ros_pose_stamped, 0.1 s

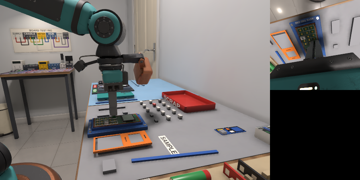R 535 -98 44, 0 0 -100, -11 99 0, 5. Camera 547 -539 211, 12 96 -24, 99 -13 -2
pose: {position: {x: 0.5352, y: -0.0980, z: 0.0439}, orientation: {x: 0.054, y: -0.999, z: 0.000, w: 0.001}}
gripper: {position: 0.0047}

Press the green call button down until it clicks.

pose: {position: {x: 0.5361, y: -0.0982, z: 0.0381}, orientation: {x: 0.054, y: -0.999, z: 0.000, w: 0.000}}
gripper: {position: 0.0074}
